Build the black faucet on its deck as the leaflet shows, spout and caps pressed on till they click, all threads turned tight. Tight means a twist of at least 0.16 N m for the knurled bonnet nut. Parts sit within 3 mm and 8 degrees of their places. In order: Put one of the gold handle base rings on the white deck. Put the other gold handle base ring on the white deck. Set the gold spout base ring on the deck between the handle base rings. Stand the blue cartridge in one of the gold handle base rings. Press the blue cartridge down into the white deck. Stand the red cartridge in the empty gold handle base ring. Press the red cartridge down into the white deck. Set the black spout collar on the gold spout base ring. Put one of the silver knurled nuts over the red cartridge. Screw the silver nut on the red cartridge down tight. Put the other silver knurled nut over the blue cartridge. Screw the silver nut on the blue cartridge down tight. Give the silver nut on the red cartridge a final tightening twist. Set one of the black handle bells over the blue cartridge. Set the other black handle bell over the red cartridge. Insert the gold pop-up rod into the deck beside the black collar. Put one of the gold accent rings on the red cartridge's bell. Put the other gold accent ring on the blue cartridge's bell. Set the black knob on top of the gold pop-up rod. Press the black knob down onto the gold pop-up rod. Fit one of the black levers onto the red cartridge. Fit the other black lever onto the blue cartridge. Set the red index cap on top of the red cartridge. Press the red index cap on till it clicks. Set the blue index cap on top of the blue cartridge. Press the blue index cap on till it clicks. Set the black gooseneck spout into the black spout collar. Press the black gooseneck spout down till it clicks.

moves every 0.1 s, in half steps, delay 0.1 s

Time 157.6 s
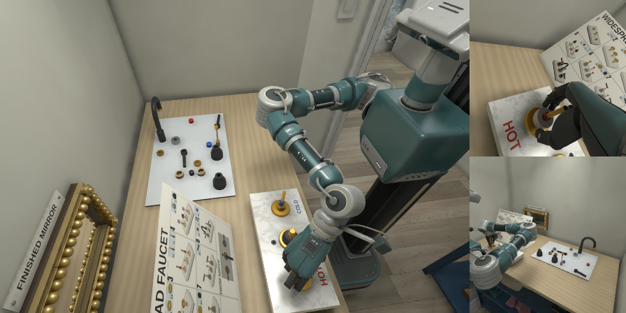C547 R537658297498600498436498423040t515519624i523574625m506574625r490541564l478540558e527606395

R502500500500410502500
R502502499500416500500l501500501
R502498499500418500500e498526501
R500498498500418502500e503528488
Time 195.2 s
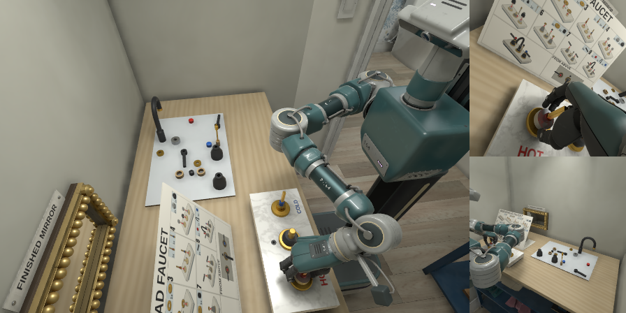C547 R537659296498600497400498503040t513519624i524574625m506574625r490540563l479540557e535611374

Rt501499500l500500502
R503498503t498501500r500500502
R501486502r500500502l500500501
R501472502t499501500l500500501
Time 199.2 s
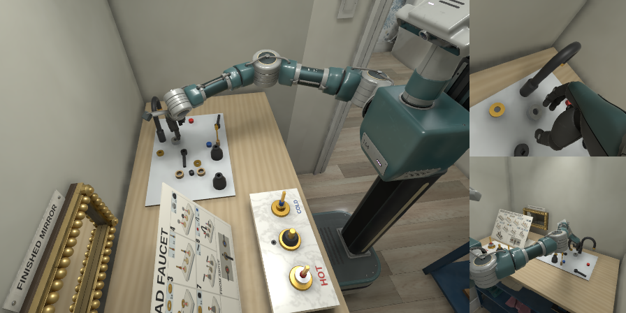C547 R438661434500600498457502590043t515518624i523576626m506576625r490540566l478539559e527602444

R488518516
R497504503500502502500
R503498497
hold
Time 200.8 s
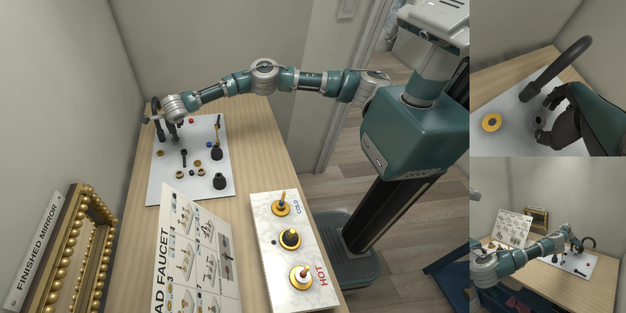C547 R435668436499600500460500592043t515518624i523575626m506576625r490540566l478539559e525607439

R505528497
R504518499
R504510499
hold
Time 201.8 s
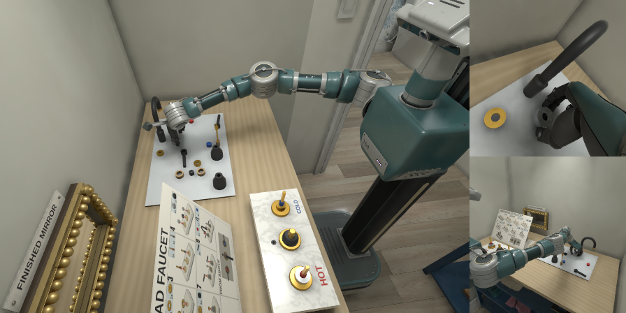C547 R436673436499600500460500592036t516522624i523571626m506573626r490540566l478539559e525610438

Rt500499500i500499500
Rt500499500m500494500
Rt500504499i500497499m500499499
Rt501510499i500494499m500498499r500500498l501500499
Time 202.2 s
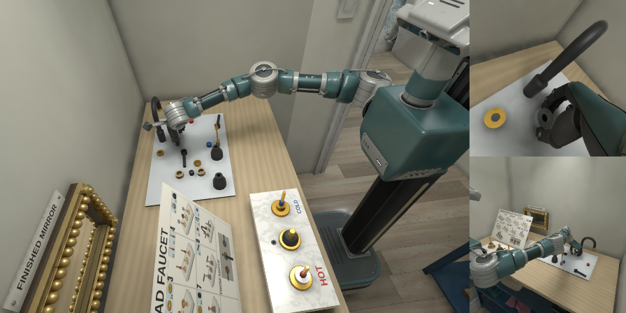C547 R436673436499600500460500592033t515521625i524570626m506567626r490540566l478539559e525610438

Ri500495499m500499499r500500497l501500497
Rt500507499
Rt500508498m500497499r500500497
Rt501509498i499495499r500500497l500500498
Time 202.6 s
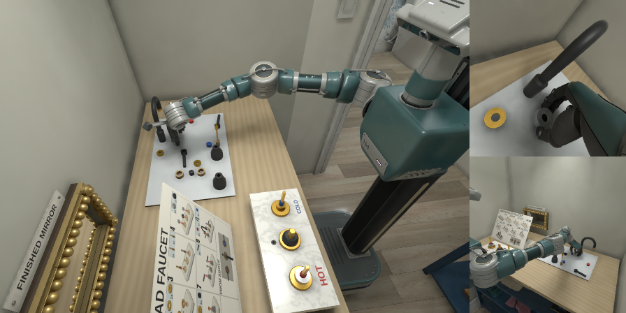C547 R436673436499600500460500592030t515523625i524569626m506568626r490540564l479539557e525610438

Rl500500498
Ri499494499m500496499r500500497l500501498
R504496499l501501498
R508482494500498500500t501510498m500496498r500501497l501501498
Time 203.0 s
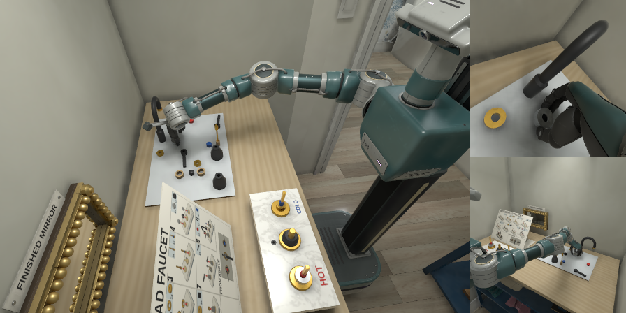C547 R436673436499600500460500592030t515523624i524568626m506567626r490540561l479540555e525610438

R515468487502492500500l500501498
R536454467502482500500r500501498
R559450450500476500500r499501498l500501498
R575450433498472500500t501512498i499493498m500496499l500501499
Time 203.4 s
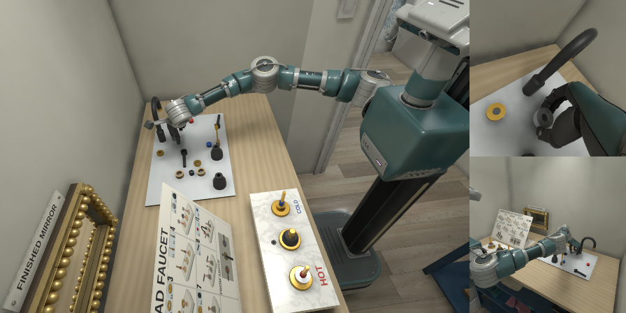C547 R439668433499600501455499589030t515523624i524568626m506567625r490541558l479541552e526605444

R581456429500470498500r500501499e520462544
R581460425500468498500r500502499e520464536
R582462423500466498500e518470529
R582464423500466500500m500495498e515474522
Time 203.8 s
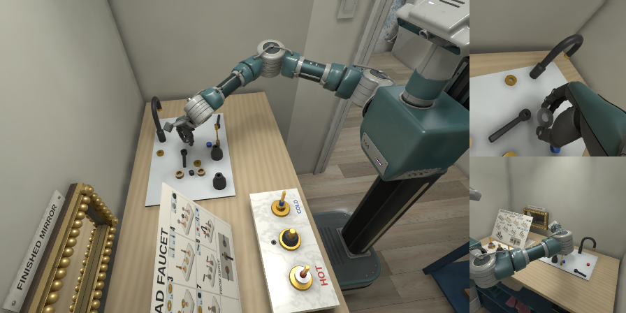C547 R454659419499600501437499578030t515523625i524568625m506567625r490542556l478542551e531597454

R582466423500468500500
R582466423499468498500
R582466423499468498500
R582464423500468498500
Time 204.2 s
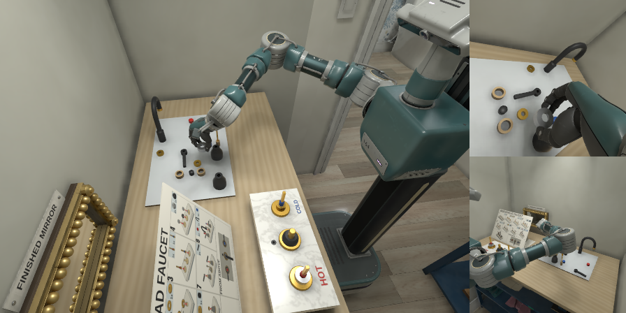C547 R470652404499600501421499561030t515523625i524568625m506567625r490543556l478542551e534592458

R584466423500468498500e501474488
R582466423500468498500
R581468425500468498500
R581466425500468498500
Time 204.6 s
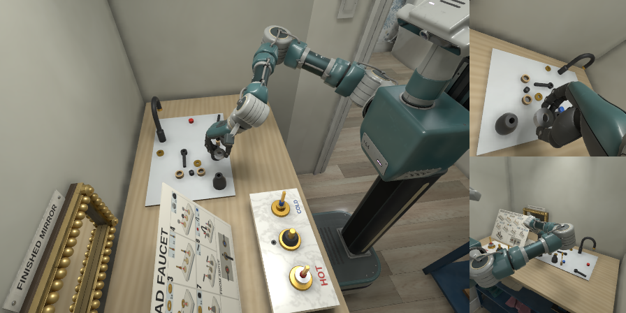C547 R487646388499600501409499542030t515523625i524568625m506567625r490543556l478542551e534587456

R581466425500468500500e495474470
R582466423500468500500e494470464
R584468423500468498500e493472459
R584470423499468498500e492478455
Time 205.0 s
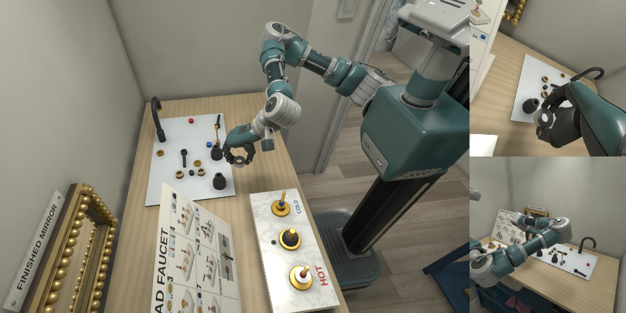C547 R503639373499600501402499520030t515523625i524568625m506567625r490543556l478542551e533582449

R582474423499468498500e493478451
R579478424500470500500
R576484430500472500500m500496499
R560496446500476500500
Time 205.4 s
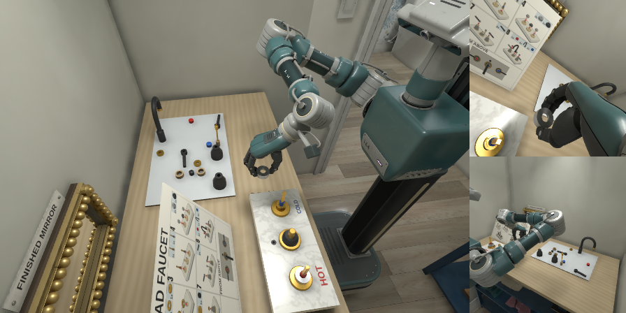C547 R519633358499600501400499498030t515523625i524568625m506567625r490543556l478542551e532577439

R539508466500484498500
R518510484500492498500
hold
hold
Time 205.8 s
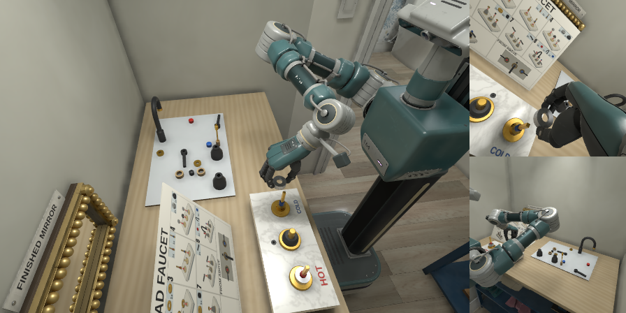C547 R528634350500600501401500486030t515523625i524568625m506567625r490543556l478542551e530576432

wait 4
R502500499
hold
hold
R510508494498500501500
R519514490494500501500
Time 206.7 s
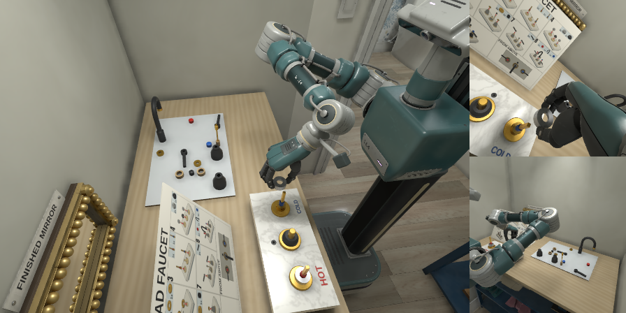C547 R528634350500600501401500486030t515523625i524568625m506567625r490543556l478542551e530576432

R524522487494500501500
R521522489494500501500
R514526493t502512497i498492498
R507526497
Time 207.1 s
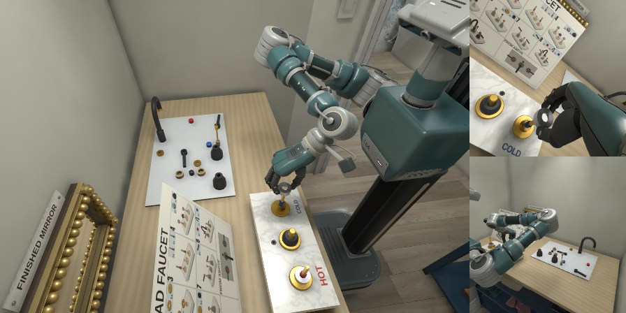C547 R532639347500600496401499486030t515523625i524568625m506567625r490543556l478542551e529578429

R502530499
R500536498e493516494
R500542498e493518494
R502546499e491522494
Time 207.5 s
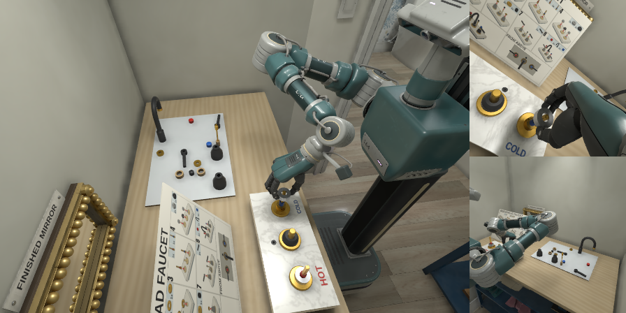C547 R532646347500600496401499486030t516523624i523568625m506567625r490543556l478542551e528582428

R502542499
R502534499
R500526498
R502518499
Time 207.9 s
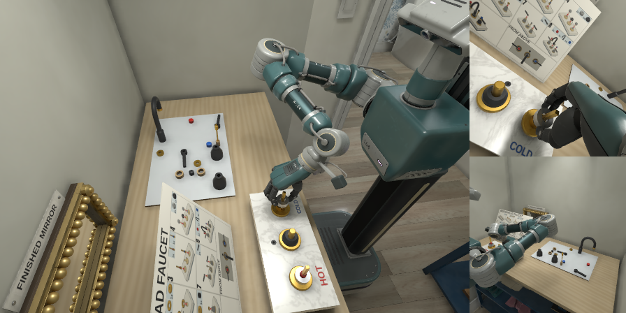C547 R532654347500600496401499486030t516523624i523568625m506567625r490543556l478542551e526586427

R502508499
hold
hold
R500502498
R500506498t500512497m501497499
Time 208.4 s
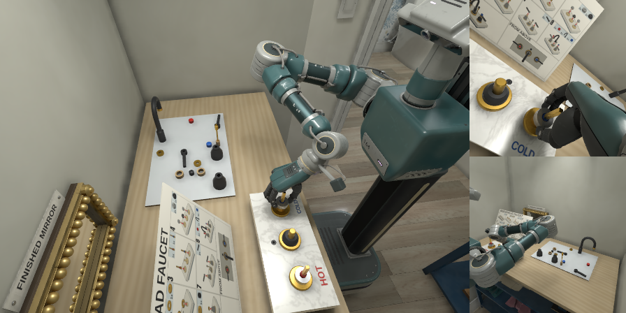C547 R532656347500600496401499486030t516523624i523568625m506567625r490543556l478542551e526588426

R500510498
R500510498500500502500
R502506499
hold
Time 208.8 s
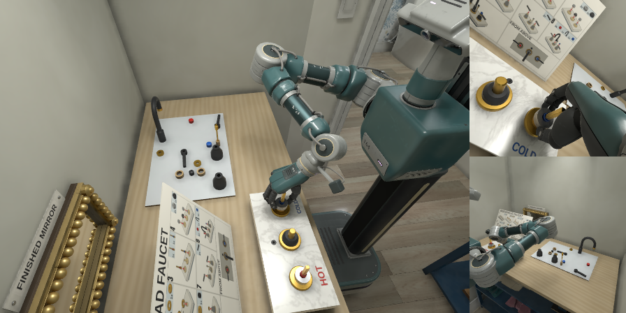C547 R532657347499600496401498486030t515523624i523568625m507567625r490543556l478542551e525589426

hold
R500502498500540498500e497504462
R500502498501580496500
R503502497501600496500e503496408
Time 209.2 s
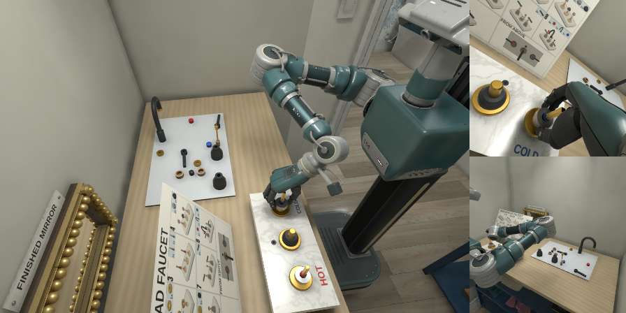C547 R532657347499600496400499503030t515523624i523568625m507567625r490543556l478542551e525589423

R502502499500602498500e514466413
R502502500500604498500t504513498i499494499e527440418
R502502500500598498500e514484442
R500500498500564498500
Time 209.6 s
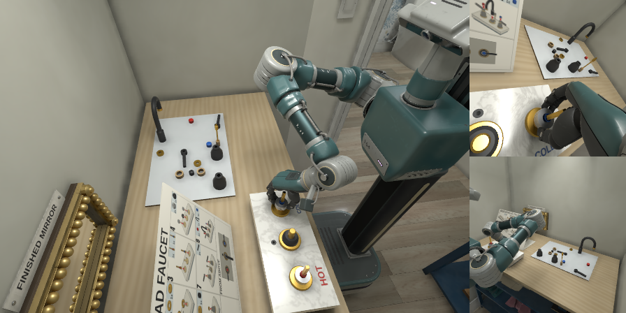C547 R532657347499600496426502567030t513523624i523568625m507567625r490543556l478542551e528584406

R500502500500528498500
R500502500500506500500
Rt506513497m499496499
Rt504510499i500495499m499497500
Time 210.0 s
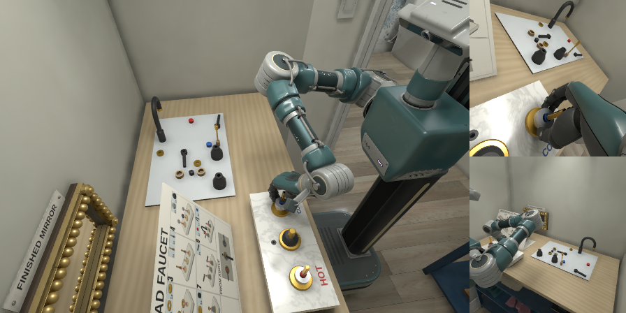C547 R532657347499600496441502581030t513523624i523568625m507568625r490543556l478542551e528585402

Rt501503500i500498500m500499500
Rt499500500i500501500m501501500
Rt499499500i499502500m501502500
Rt500499500i500502500m500502500
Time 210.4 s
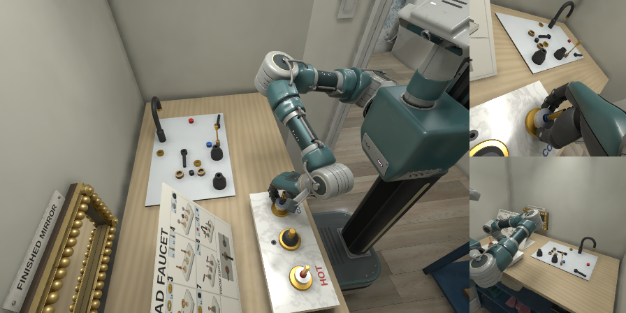C547 R532658347499600496441502581032t513521625i524568626m507568625r490543556l478542551e528585402

Rt500498500i500503500m500503500
Rt500497500i500504500m500504500
Rt500497500
Rt501499500i500503500m500503500r500499502l500499501
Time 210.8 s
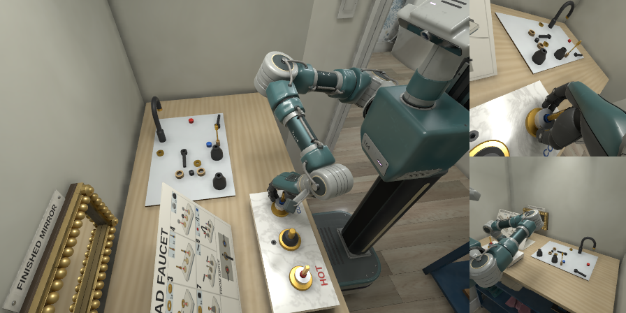C547 R532658347499600496441502581039t513518625i523572626m507572625r490543556l478542551e528585402

Rt502501500r500500504l501498505
R502500499500492500500r500499504l500499503
R502500499500456502500r500497504l500498505e507468514
R502500500501416502500r500497504l500499504
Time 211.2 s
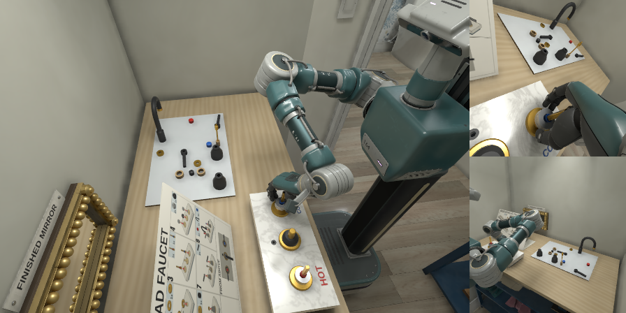C547 R532658347499600496437503578041t514519625i523574626m507574625r490542560l478541555e528585402

R501498502501392504500r500499504
R502500500501386502500r500501503
R502500500501386502500r500500502l501500501
R502500500501386504500r500500502
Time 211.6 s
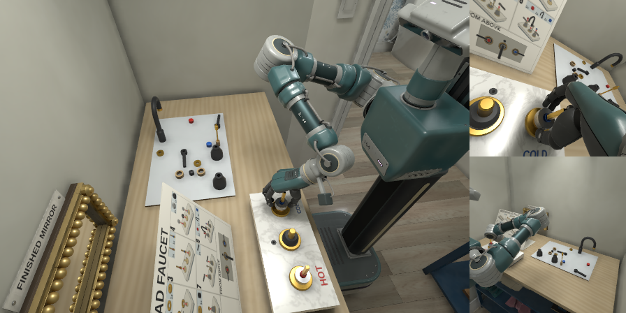C547 R532658347499600497401500514041t514519625i523574626m507574625r490541564l478540558e528579413

R504500499499386504500e509502619
R504500499500386502500l500500501
R502500499501392502500
R500500500501398502500e522498579
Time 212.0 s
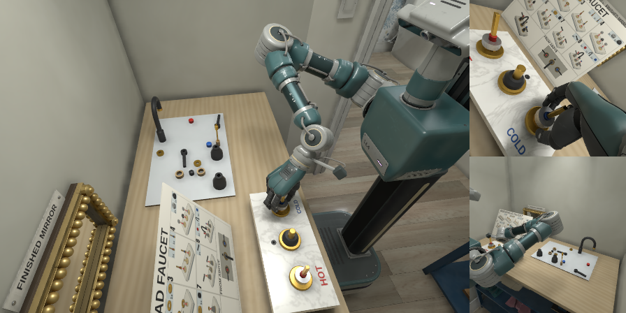C547 R532658347499600497421497438041t514519625i523574626m507574625r490540566l479539560e530579435

R500500498500412502500
R500498498498432500500
R500500498500444500500e515470508
R500500498500448500500
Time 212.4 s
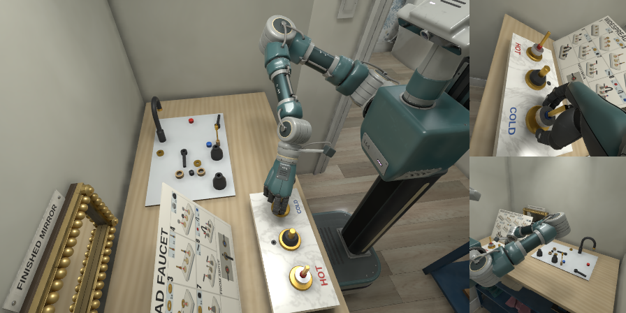C547 R532658347499600497467497406041t514519625i523574626m507574625r490540566l479539560e534578446

R501498496500446502500e495524513
R501498496500444502500e479582528
R502500499500442502500e474612531
R502500499500440502500e476614515
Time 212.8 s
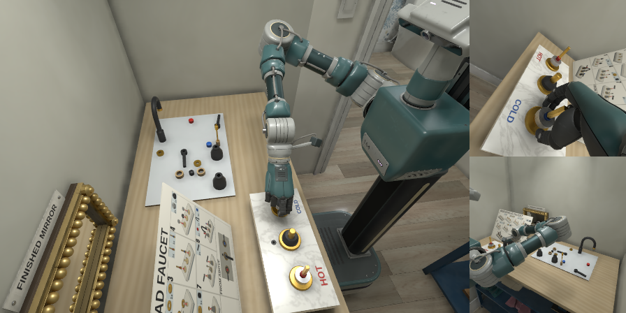C547 R532658347499600497505497400041t514519625i523574626m507574625r490540566l479539560e533581449

R505500497500428502500e476622496
R502498499501408502500
R502500499501390504500
R501498496499384504500
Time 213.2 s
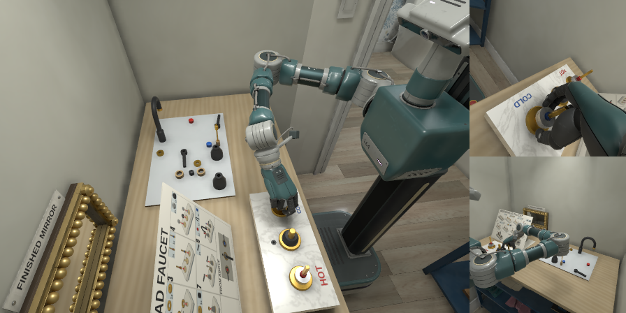C547 R532658347499600497556498418041t514519625i523574626m507574625r490540566l479539560e528604448

R503500497501384504500
R502500499501384504500e482504395
R502500499503384505500e485480396
R500500500503386507500
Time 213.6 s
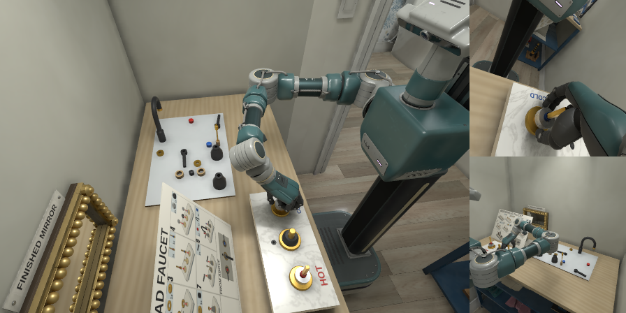C547 R532658347500600495599499485041t514519625i523574626m507574625r490540566l479539560e523610430

R499498498503386507500e502466406
R500500498503384507500e509434410
R500498498503384507500e515420419
R500500500503386507500e516444434
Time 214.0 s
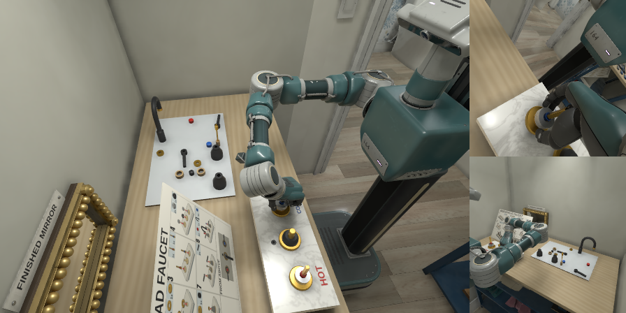C547 R532658347500600495579503561041t514519625i523574626m507574625r490540566l479539560e523603411

R500500500503410505500
R500500500501452502500e504500484
hold
hold
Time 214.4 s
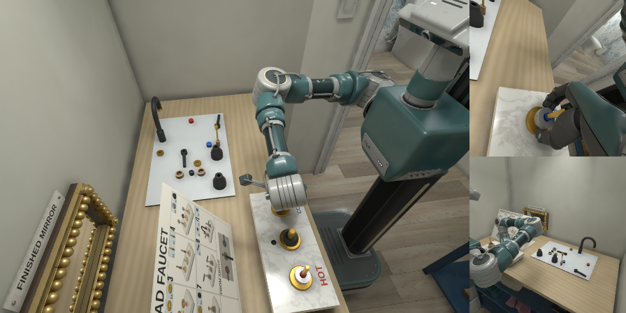C547 R532658347500600496539504592041t514519625i523574626m507574625r490540566l479539560e526596402

hold
Rt501506500i500494500m500495500
hold
Ri500494500m500495500
Rt500499500i500494500
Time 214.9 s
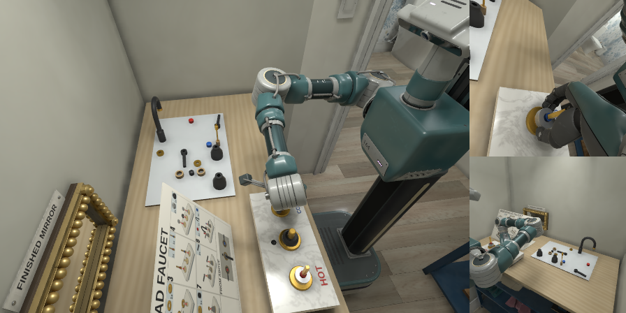C547 R532658347499600496539504592033t515522625i523570626m507571625r490540566l479539560e526596402

Rt500503499i500498499
Rt501508499i500497499m499497499r500500498l500500498
Rt501514497i499496498m499495498r500500497
Ri499495499l501500497
Ri499494499m500494498r500500497
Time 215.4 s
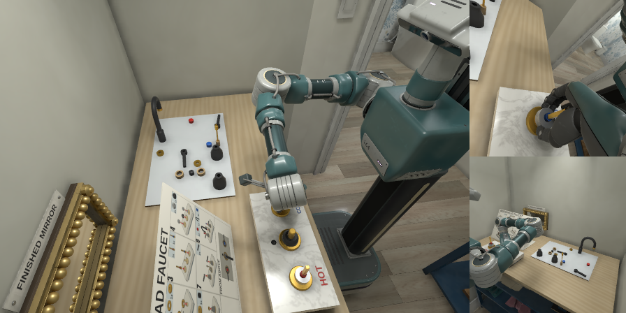C547 R532658347499600496539504592030t515524624i524568625m506570625r490540564l479539558e526596402

Rr500500497l501501497
Re498512500
Rr500500497l500500498e496528501
Rl500500498
R502498500500518500500r500501497l500500498e496522507
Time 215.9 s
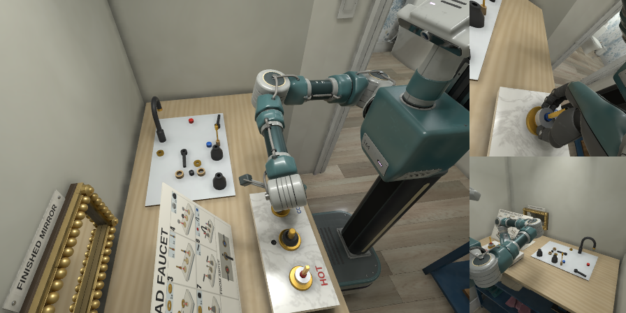C547 R532658347499600496539504592030t515524624i524568626m506569625r490540560l479540555e525599402

R502498499500558500500
R502500500499594498500i499493498r500501498l500501498
R502500500499612498500e491518557
R502500499499614498500
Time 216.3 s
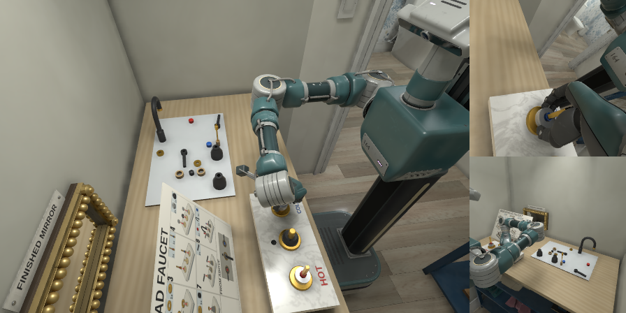C547 R532658347499600496569503573030t515524624i524568626m506570625r490541558l479540552e524603406

R502500499499614496500r499501499l500501499e495508581
R502500499497614495500
R502498499499616498500e506500604
R502500499499616498500
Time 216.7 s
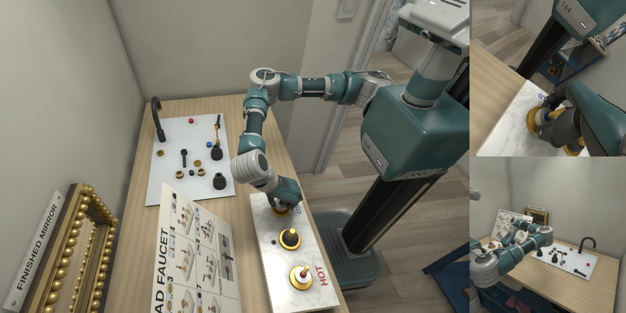C547 R532658347499600497600501501030t515524624i524568625m506570625r490542556l478542551e523605422

R502500499499614498500e519482601
R502500499499612496500
R502500499499608498500e527458578
R500500498499602498500
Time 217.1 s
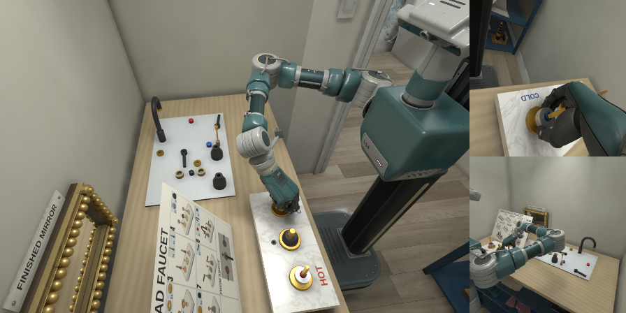C547 R532658347499600497570499428030t515524624i524568625m506570625r490542556l478542551e526602442

R500500498499586498500e524432537
R500502498499572498500
R500502500500564500500
R500502500500562500500e515442495
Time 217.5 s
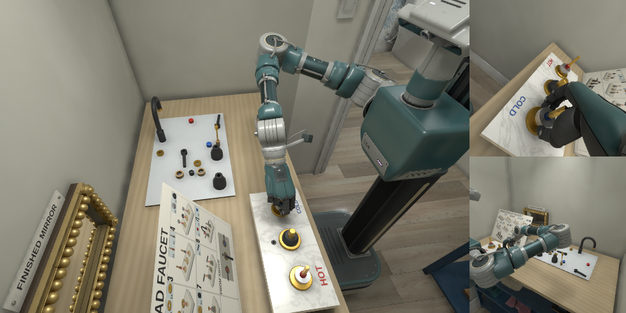C547 R532658347499600497515497401030t515525624i524569625m506570625r490542556l478542551e531589450

R502502500500562498500e504484499
R500500500499562498500e493534504
R500500498498562500500e484560507
R500500498498574500500e478580491
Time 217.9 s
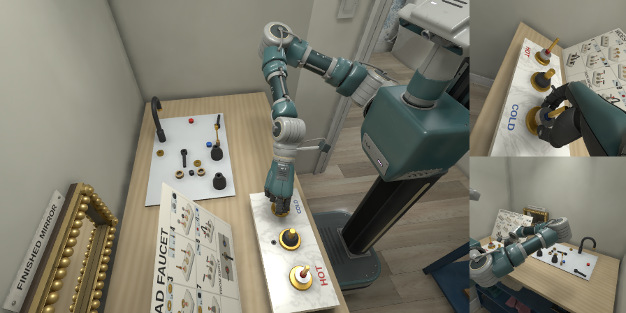C547 R532658347500600497472497404030t515525624i524569625m506570625r490542556l478542551e532585450

R499500498499596498500
R499498498499610498500
R499498498500616498500
R498498500500616498500e478490382
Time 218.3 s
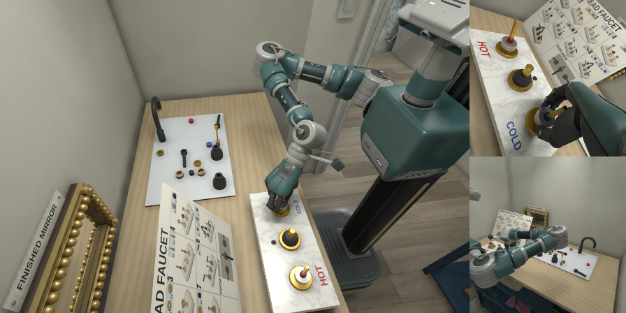C547 R532658347500600496422498438030t516525624i524569625m506569625r490542556l478542551e527596442

R500498500500616498500e488486378
R500498500500616498500e498468385
R500498500500616498500e514444390
R500498502502614499500e528422400
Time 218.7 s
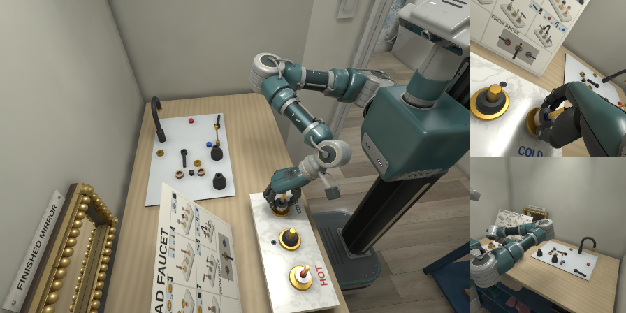C547 R532658347500600495401500514030t515524624i524568625m506569625r490542556l478542551e524593419

R500498502501614496500e525448420
R501498502500588498500
R501498502500546498500
hold
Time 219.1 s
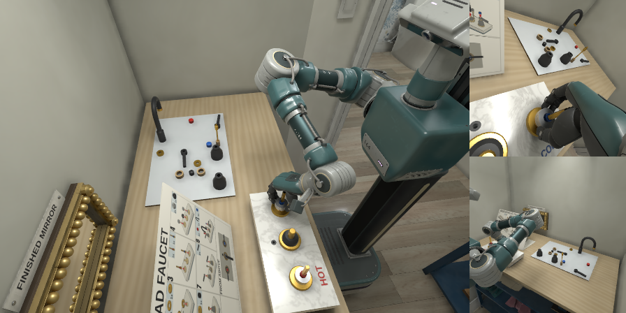C547 R532658347499600496436502577030t514523624i524567625m506568625r490542556l478542551e528584402

hold
Rt501509498i499496499m500497499r500501500
R502500500500492500500t500503500i500499500m500499500r500501500
R500500500500454500500t500499500i500501500m500501500r500499500e507470516
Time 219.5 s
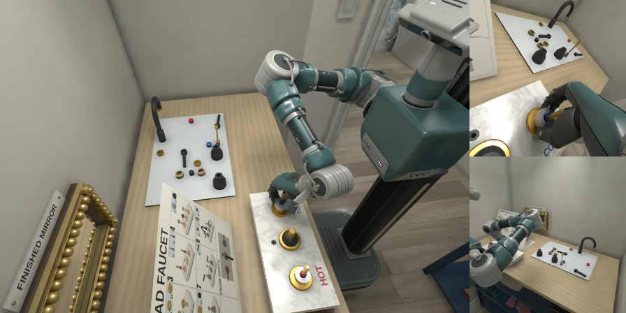C547 R532658347499600496441502581030t515523624i524567625m506568625r490542556l478542551e528584402

R500500502501414502500t500499500i500501500m500502500r500499500e508456537
R501500502501390502500t500498500i500502500m500502500
R503502503501386502500t499498500i500503500m500503500
R502502500501384502500t499498500i500504500m500503500
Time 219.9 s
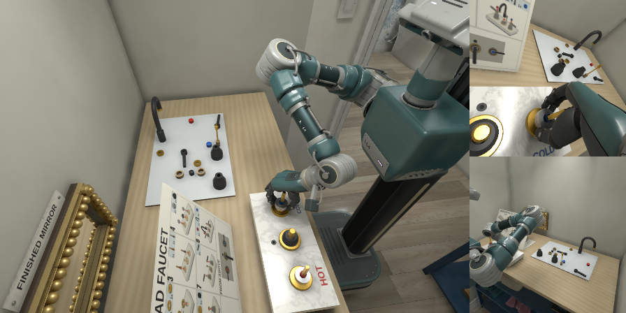C547 R532658347499600497410501543035t515520625i524569625m506570625r490542556l478542551e529578408

R502500499499384504500
R504500499499384504500e507506621
R504500499501386502500t500501500i500502500m500501500r500500503l500498504
R504500499501390502500r500499503l500499503e521504604
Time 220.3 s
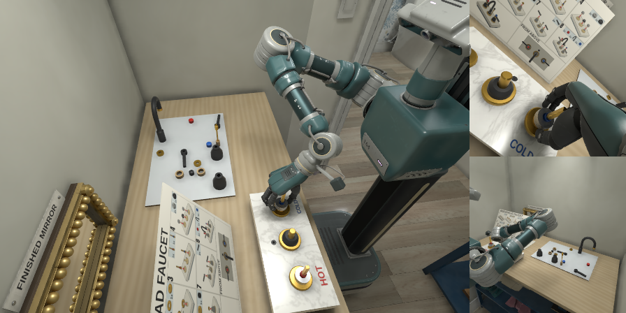C547 R532658347499600496406498465040t514518625i524573625m506573625r490542556l478542551e529578429

R502500499500396502500r500499507l501498506
R502500499500412502500l500500503e521486550
R500498498498432501500l500500503
R502498499498446500500r500500502l500500502
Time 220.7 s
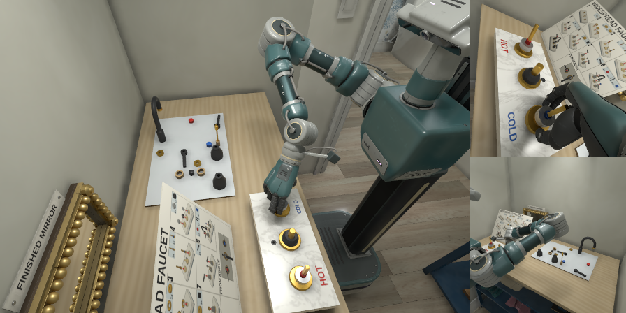C547 R532659347499600498452497412040t515519625i524574625m506574625r490540563l478540556e533577445

R502500499500450500500r500500502
R501498496500450502500r500500502e501502506
R501498496500448502500l501500501e484560525
R502500499500446502500e474604539
